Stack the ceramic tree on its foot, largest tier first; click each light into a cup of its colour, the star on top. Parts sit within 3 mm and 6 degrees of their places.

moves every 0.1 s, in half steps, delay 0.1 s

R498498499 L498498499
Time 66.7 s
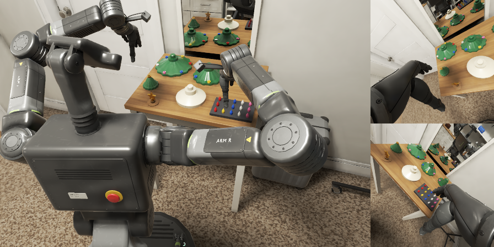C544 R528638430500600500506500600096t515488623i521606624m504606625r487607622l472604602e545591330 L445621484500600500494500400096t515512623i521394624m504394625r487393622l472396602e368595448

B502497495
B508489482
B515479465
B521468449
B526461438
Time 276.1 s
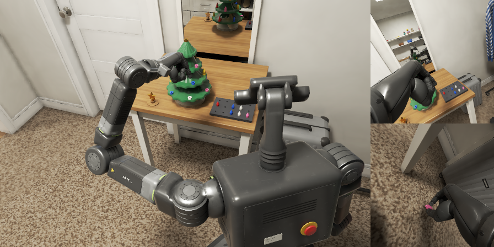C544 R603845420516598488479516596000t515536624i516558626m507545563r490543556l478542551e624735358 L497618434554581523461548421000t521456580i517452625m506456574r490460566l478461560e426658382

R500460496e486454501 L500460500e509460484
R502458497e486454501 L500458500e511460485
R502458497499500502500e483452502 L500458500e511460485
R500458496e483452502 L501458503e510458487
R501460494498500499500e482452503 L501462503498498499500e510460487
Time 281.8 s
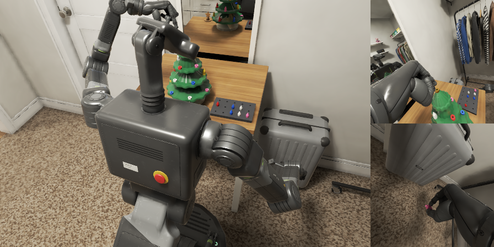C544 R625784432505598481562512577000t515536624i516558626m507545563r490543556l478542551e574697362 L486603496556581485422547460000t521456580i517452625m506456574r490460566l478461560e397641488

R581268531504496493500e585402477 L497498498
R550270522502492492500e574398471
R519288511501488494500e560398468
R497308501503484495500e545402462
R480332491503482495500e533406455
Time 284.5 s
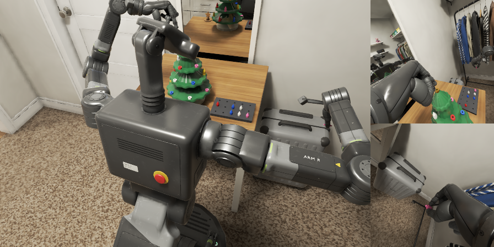C544 R632686435519598490545500589000t515536624i516558626m507545563r490543556l478542551e601643341 L486603496556581486422547460000t521456580i517452625m506456574r490460566l478461560e397641488

R439484546500492500500
R426482556501488503500
R417480563501486503500
R413480567501484503500
R411480566501482503500
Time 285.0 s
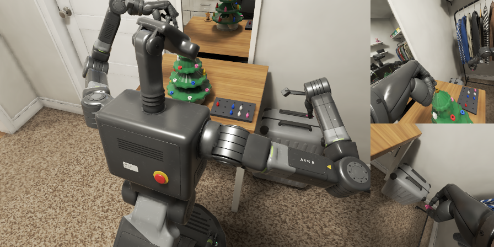C544 R618682447518598492538501593000t515536624i516558626m507545563r490543556l478542551e601656353 L486603496556581486422547460000t521456580i517452625m506456574r490460566l478461560e397641488

R412480565501480503500
R414478566501480503500
R414480566501480503500
R414480566501480503500
R414480566501480503500
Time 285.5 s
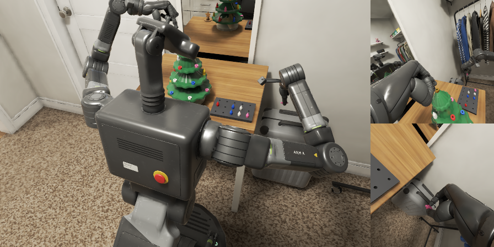C544 R595678465517598495521501598000t515536624i516558626m507545563r490543556l478542551e599664375 L486603496556581486422547460000t521456580i517452625m506456574r490460566l478461560e397641488

R414480566502480504500
R414482566502480504500
R416484565501480503500
R416488565501480503500
R416494565501482503500
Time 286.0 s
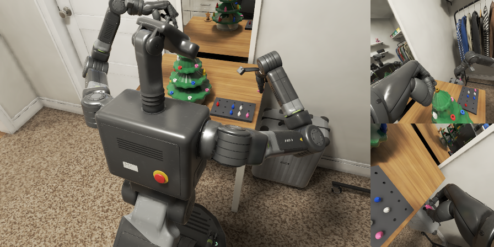C544 R571673484515599499502501600000t515536624i516558626m507545563r490543556l478542551e590666401 L486603496556581486422547460000t521456580i517452625m506456574r490460566l478461560e397641488

R421504561501484503500
R428512553501486503500
R443526543501490503500
R451536536501490503500
R467550525502492501500e483518506
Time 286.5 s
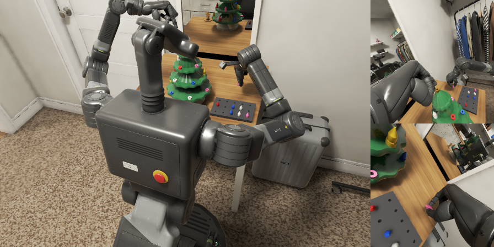C544 R554676497513599500490501600000t515536624i516558626m507545563r490543556l478542551e581667413 L486603496556581486422547459000t521456580i517452625m506456574r490460566l478461560e397641488

R480554514502494501500
R491554504502496501500
R496546500
R501530498
R501518498
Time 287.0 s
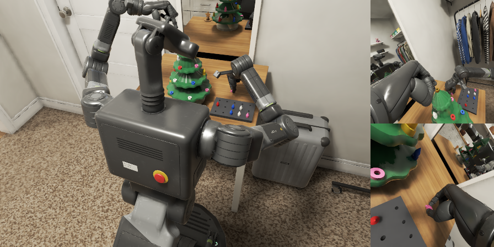C544 R549689501512599501485501599000t515536624i516558626m507545563r490543556l478542551e578672412 L486603496556581486422547460000t521456580i517452625m506456574r490460566l478461560e397641488

R501512498
R499512497
hold
hold
hold
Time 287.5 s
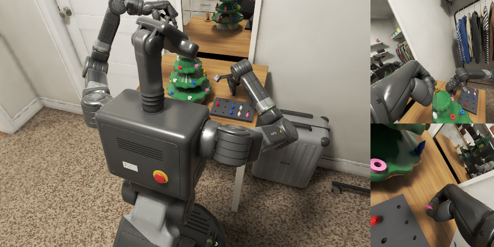C544 R549693501512599502485500599000t515536624i516558626m507545563r490543556l478542551e578674411 L486603496557581486422547460000t521456580i517452625m506456574r490460566l478461560e397641488

Rt501507498i501492497
R501500498t500502499i500497499
Rt500499500i500501500
Rt500499500i500502500
Rt500499500i500502500
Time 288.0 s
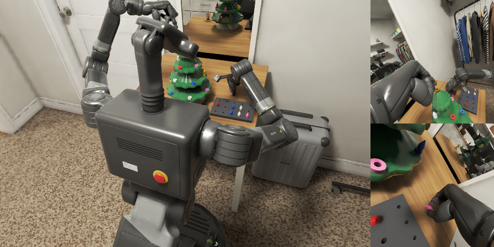C544 R549693502512599502485500599003t515534624i516559626m507545563r490543556l478542551e578674411 L486603496557581485422547459000t521456580i517452625m506456574r490460566l478461560e397641488

Rt500498500i500503500
Rt500494500i499506500m500500502r500499501l500499501
Rt500491500i499508500m500500504r500499502
Rt500494500i499508500m500499504r500498506l501498505
Rt500498500i499506499m500499507r500499504l500499504
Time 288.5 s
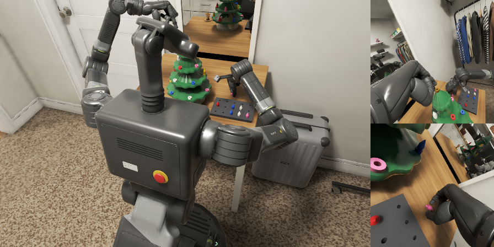C544 R549693501512599501485500599015t515526624i515567626m507545566r490542558l478541552e578674411 L486603496557581485422547459000t521456580i517452625m506456574r490460566l478461560e397641488

Rr500498507l501499506
Ri499500500m500501504r500499505
Ri500498500m500500502l501499503
Rm500500502r500500502
R499496497i500498500l500500501
R499486497m500500502l500500501
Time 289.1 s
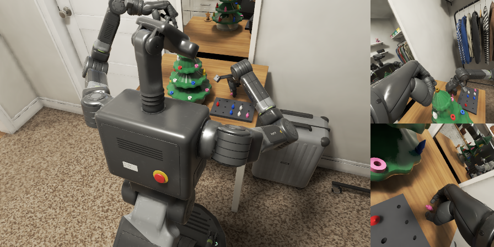C544 R549693501512599501485500599014t515527624i515568625m507544573r490540566l479539559e578674411 L486603496557581486422547460000t521456580i517452625m506456574r490460566l478461560e397641488

R501476498
R501468498i500499500
R499470497
R498480499
hold
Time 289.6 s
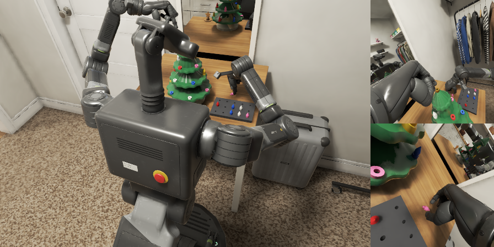C544 R549688501512599502485500599014t515527624i515567625m507544574r490540566l479539560e578672412 L486603496557581486422547460000t521456580i517452625m506456574r490460566l478461560e397641488

R501498498
hold
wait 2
R502498497
R504500498
hold
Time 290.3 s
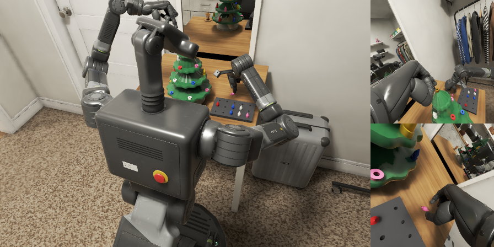C544 R549687501512599501485500599014t515527624i515567625m507544574r490540566l479539560e578671413 L486603496557581485422547459000t521456580i517452625m506456574r490460566l478461560e397641488

hold
hold
Re510488499
Re525468496
Re535450495
Re535444495
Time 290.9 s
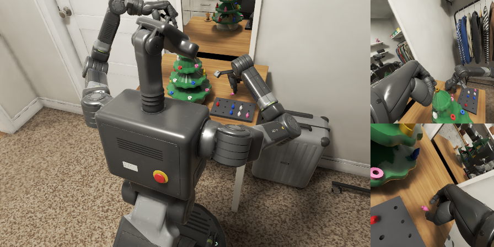C544 R549688502512599501485500599014t515527624i515567625m507544574r490540566l479539560e581669412 L486603496557581486422547459000t521456580i517452625m506456574r490460566l478461560e397641488

Re533442496
Re528440495
R499496497e524440498
Re520442498
Re514454499
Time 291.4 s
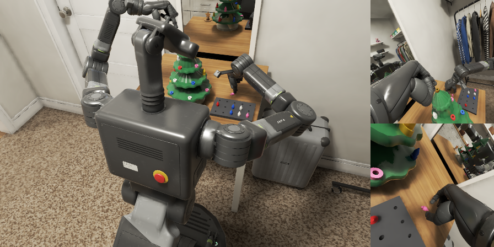C544 R549687501512599502485500599014t515527624i515567625m507544574r490540566l479539560e590651411 L486603496557581485422547460000t521456580i517452625m506456574r490460566l478461560e397641488

R501498498
hold
hold
hold
R504498498496498514500t500498500i500502500
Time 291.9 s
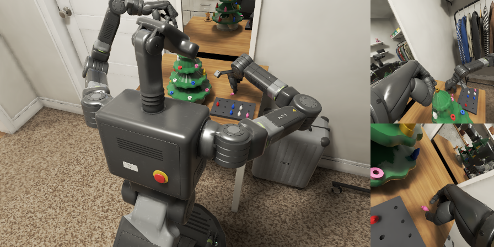C544 R549688501512599502485500599014t515527624i515567625m507544574r490540566l479539560e591648411 L486603496556581485422547459000t521456580i517452625m506456574r490460566l478461560e397641488

R505498499496498528500
R507498500494498534500t500498500i500502500
R505498499494498534500
R505500499494498534500
R506500501494498534500
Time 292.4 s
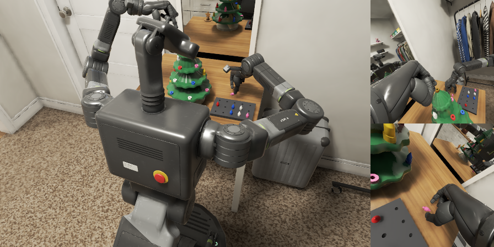C544 R550688501488599497483501599017t515524624i515569625m507544574r490540566l479539560e592650408 L486603496556581486422547460000t521456580i517452625m506456574r490460566l478461560e397641488

R506500501494498534500
R506500501494496534500
R505500499494496534500
R505500499494498534500
R505502499494498534500e492516502
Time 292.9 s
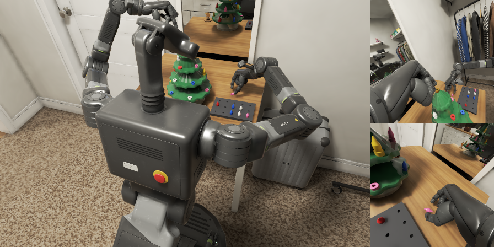C544 R550688502456589490480501598017t515524624i515569625m507544574r490540566l479539560e591656406 L486603496556581486422547459000t521456580i517452625m506456574r490460566l478461560e397641488

R504502500494498534500
R503502499494498534500
R503502499494498531500
R503500499496498519500
hold
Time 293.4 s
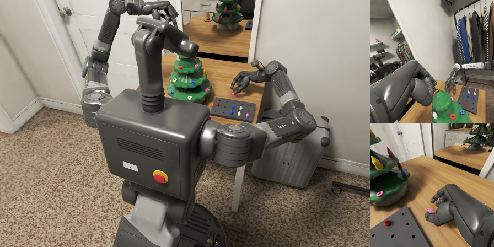C544 R550688502435575486478500598017t515524624i515569625m507544574r490540566l479539560e588660408 L486603496556581486422547459000t521456580i517452625m506456574r490460566l478461560e397641488

R499498497
R499498497500500500500
R501500498t500503500i500498500
R499512497t500505500i500495500
R499526497t500505500
R499528497t500505500i500495500
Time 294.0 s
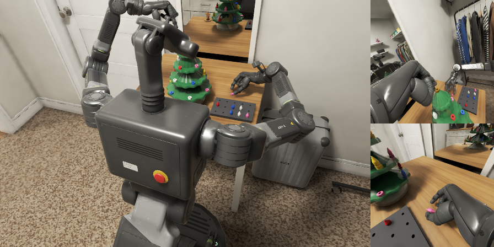C544 R550690502435574485478500598013t515528624i515566625m507544574r490540566l479539560e588661408 L486603496556581486422547460000t521456580i517452625m506456574r490460566l478461560e397641488

R501518498t500504500i500495500
R498508499t500504500i500495500
Rt500504500i501495500
Rt500505500i501495500
Rt499505500i501495500
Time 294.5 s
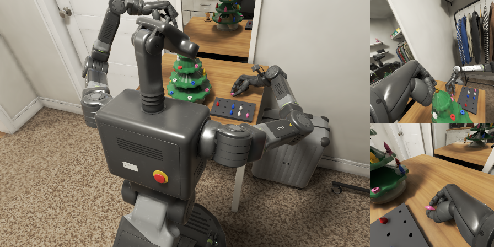C544 R550694502435574485478500598004t516533625i516559626m507544574r490540566l479539560e587663408 L486603496556581486422547460000t521456580i517452625m506456574r490460566l478461560e397641488

Rt499502499i500498499
Rt499506498i501494498m500500498r500500499l500500499
Rt499509497i501492497m500500497r500500497l501500497
R499498497m500500497
R499492497t499510497i501492497m500500497r500500497
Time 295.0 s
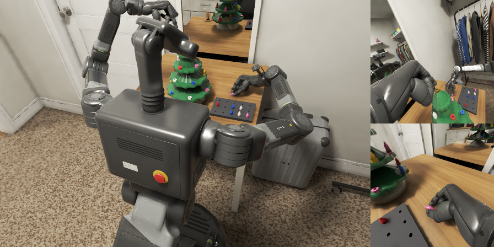C544 R550694502435574485478500598002t516534624i516557625m507544572r490540564l479539557e587663408 L486603496556581485422547459000t521456580i517452625m506456574r490460566l478461560e397641488

R499484497m500500497r500500497l500500497
R501470494501500494500t501506498i501494498m500500497
R503462490502500485500t501504499i501496499m500500497r500500497
R505462484503502474500r499501499l500501499
R504468481506504466500
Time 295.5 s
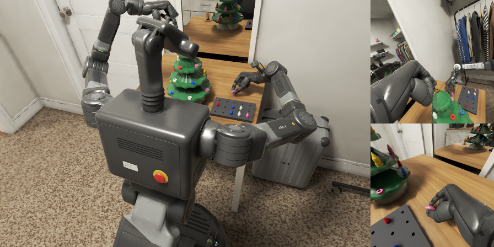C544 R551688501440579486478501598002t515534624i516558625m507544568r491540560l479539554e589660407 L486603496556581485422547460000t521456580i517452625m506456574r490460566l478461560e397641488

R506474478505504464500l500501500
R506478478505504464500e523460483
R506482478504504461500t501507498i501494498r500501499
R506484478504504461500i501493498m500500499l500500499
R504488477504502461500t501508498i501492498m500500498r500501498l500501498
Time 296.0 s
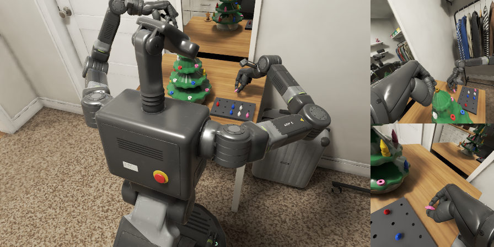C544 R554684496469595491483503598002t515534624i516558625m507544567r490541560l478540554e595651402 L486603496556581486422547460000t521456580i517452625m506456574r490460566l478461560e397641488

R504490477503502463500t501509497i501491497m500500497r500501498
R504492477504504461500r500501498l500501498
R504492477506504462500m500501498r500501498
R504492477506504462500i501492497
R506494478503504463500
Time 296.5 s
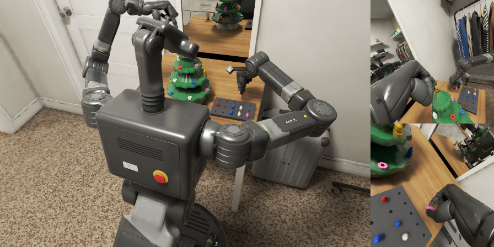C544 R556682490502600496487504599002t516535624i516557625m507545564r490542557l478542552e597645400 L486603496556581485422547460000t521456580i517452625m506456574r490460566l478461560e397641488

R505496480503504463500
R503496479504504461500
R504496477504504461500
R505498475504504461500e495486513
R507500476504504461500
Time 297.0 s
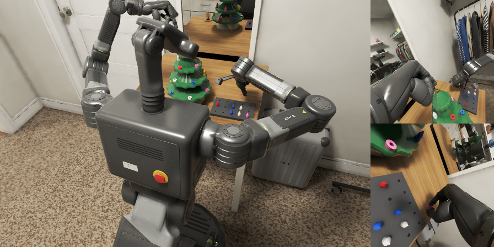C544 R559681485539592499493504600002t516535624i516557625m507545564r490543556l478542551e596641403 L486603496556581485422547459000t521456580i517452625m506456574r490460566l478461560e397641488

R507500476504504461500
R508504474503504463500
R509506473505504464500
R509512473505504464500
R509518473504504465500
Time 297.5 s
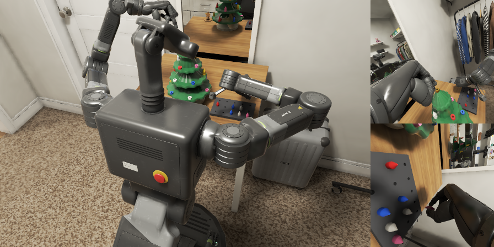C544 R562682479565576501497501600002t516535624i516557625m507545564r490543556l478542551e595641406 L486603496556581485422547459000t521456580i517452625m506456574r490460566l478461560e397641488

R507520481501502478500t502507498i501493498
R504518489501500491500t502505499i501496499m500499501r500500501
R503510495t501504499i500496499m500499502r500499502l501499502
R502504497m500499503r500499503
Rl501499502
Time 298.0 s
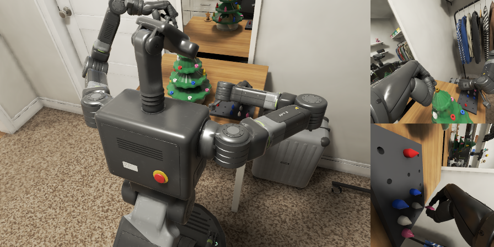C544 R564686476574567501498500600002t517534624i516558626m507544565r490542558l478541553e594643407 L486603496556581486422547459000t521456580i517452625m506456574r490460566l478461560e397641488

hold
hold
Rm499500501r500500501l500500501
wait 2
R498498499501500498500
R498500499502500497500
R497504498503500495500
R498506499503500495500
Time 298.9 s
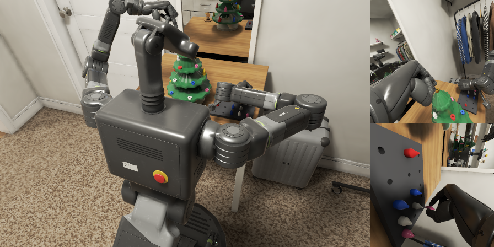C544 R564686476575566502498499600002t517535624i516558626m506544567r490542560l478540555e593644408 L486603496556581486422547459000t521456580i517452625m506456574r490460566l478461560e397641488

R498506499
R498506499501500498500e497498505
R499508497
R499508497
R501510498
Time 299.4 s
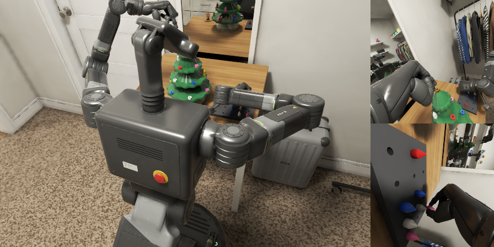C544 R564688476577564503498498600002t517535624i516558626m506544567r490542560l478540555e593644408 L486603496556581485422547459000t521456580i517452625m506456574r490460566l478461560e397641488

R501510498
hold
R499502497
hold
hold
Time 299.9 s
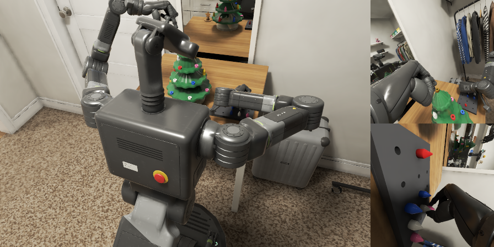C544 R564690476577564502498498600002t517535624i516558626m506544567r490542560l478540555e593645408 L486603496556581486422547459000t521456580i517452625m506456574r490460566l478461560e397641488

R501496498t500503500i501496499 L510506503
Rt500501500i500499500 L522516510
R501496498t500499500i500501500 L532526516
L536530518500502500500
Rt500498500i499502500 L530530515
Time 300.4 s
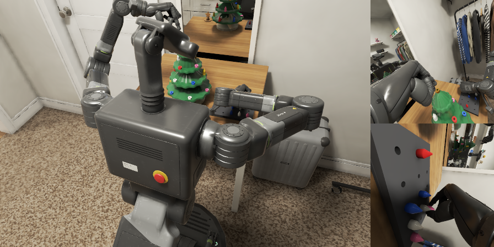C544 R564690476577564503498498600003t516533625i516559626m506544567r490542560l478540555e593645408 L491607499556581485422547460000t521456580i517452625m506456574r490460566l478461560e400644488

R499494497t500497500i499503500 L522526510
R499484497t500494500i499507500m500500501r500500501l500500501 L513522505
R499476497m500500502r500499503l500500502 L506518501
R501474498502504508500t499497500m500500502r500498503 L501508498
R503478499505508519500m500500502r500499503l500500502
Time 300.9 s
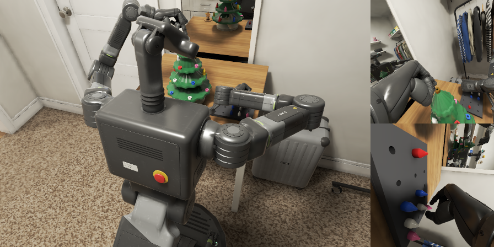C544 R564688476577564503498498600011t516528625i515564626m506544568r490541561l478540555e593644408 L495613501556581485421547460000t521456580i517452625m506456574r490460566l478461560e401647488

R503484499505510528500m500500502r500500502 L501498498
R504488498504512533500m500500502r500500502l500500502 L501498498
R505490499506514534500m500500502r500500502
R505490499508514535500m500500502e515498474
R504490500508512535500m500500502l501499501e515496474
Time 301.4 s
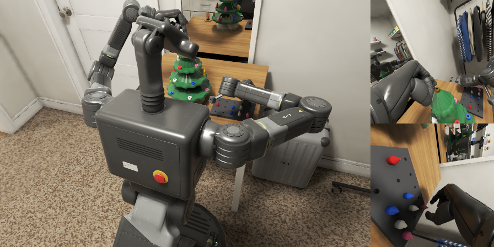C544 R564685476557582499510494599013t515527625i515567626m506544572r490540566l478540558e596644402 L495614502556581485421547460000t521456580i517452625m506456574r490460566l478461560e401647488

R504490500508512535500m500500502l501499501
R504492498506512534500
R505490496506512534500
R504490498506512534500
R505492499506514534500
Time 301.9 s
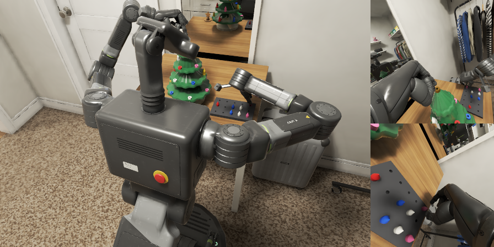C544 R564683476532595499521493598013t515527625i515567626m506544574r490540566l479539559e599644396 L495614502556581485421547460000t521456580i517452625m506456574r490460566l478461560e401647488

R505494499506514534500
R506494497506512534500
R506492497508512535500
R506492497508512535500
R506492497507512532500
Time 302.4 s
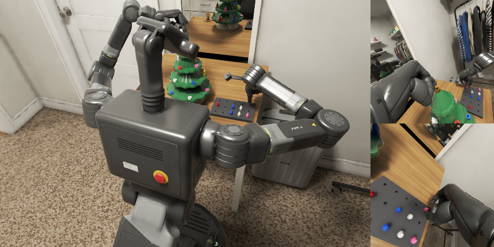C544 R564682476503600503534496594013t515527625i515567626m506544574r490540566l479539559e602646388 L495614502556581485421547460000t521456580i517452625m506456574r490460566l478461560e401647488

R506494497505512528500
R506504497
R506514497501502505500e503500488
R504512498
hold
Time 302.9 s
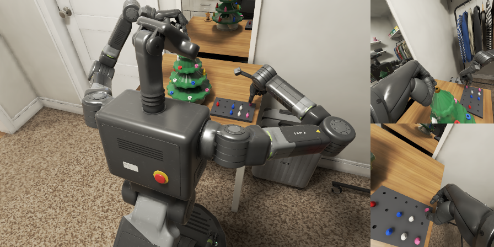C544 R566683476484599507541500591013t515527625i515567626m506544574r490540566l479539559e603647382 L495614501556581485421547460000t521456580i517452625m506456574r490460566l478461560e401647488

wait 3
R498498499
hold
R498498499
R498498499
hold
hold
R498512499t500506500i501493500 L498506496
R500524500 L498512496
R501526498i501493500 L499514497
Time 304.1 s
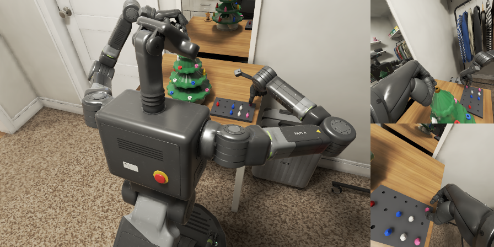C544 R566684476484598507541500591012t515528625i515565626m506544574r490540566l479539559e603647381 L495614501556581485421547460000t521456580i517452625m506456574r490460566l478461560e401648488

R501518498t500505500i501493500 L499510497
Rt500505500i501493500 L499508497
R498500499t500503500 L497506498
Rt500505498i501493497r500500499 L497504498
Rt501511496i502488495m500500497r500500497l500500498 L498502499
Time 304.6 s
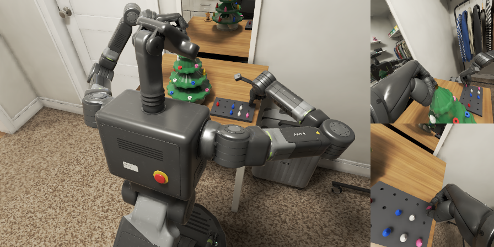C544 R566688476484598507541500591002t515534625i516557627m506544574r490540566l479539559e603649381 L495617501556581485421547460000t521456580i517452625m506456574r490460566l478461560e400650487

Rt501515494i502484493
Ri502485494m500500497r500500497l501500497
R499492497t501515495i502485494m500500497r500500497
R498482499m500500497r500500497l501501498
R496470500m500500497r500500497l500500498
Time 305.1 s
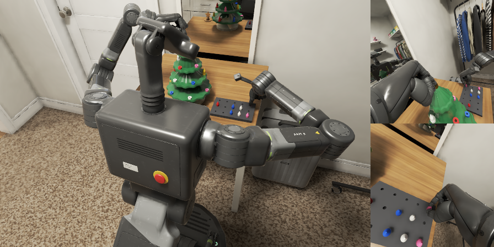C544 R566688476484598507541500591000t515535624i516556626m506544570r490540562l479539556e603649381 L495617501557581485421547460000t521456580i517451625m506456574r490460566l478461560e400650487

R490460501 L498502499i500501500
R476448502500502500500t502515495m500500497r500500497l500500498
R455438506 Li500502499
R430438510500504500500m500500497r500501498l500501498
R409440514500504500500e476478581 L498502499i500501500
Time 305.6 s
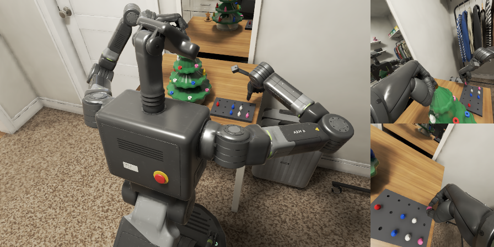C544 R561678477484598507542500591000t515535624i516556626m506544566r490540559l479540553e602646386 L495617501556581485421547460000t521456580i517452624m506456574r490460566l478461560e400650487

R399448515500506500500m500501497r499501499l500501498e468476592 Li500499500
R395454518500506500500e458478596
R401468519500506500500r500501499l500501499e450484594
R406478522500504500500 Li500499501
R424494519 Li499498501
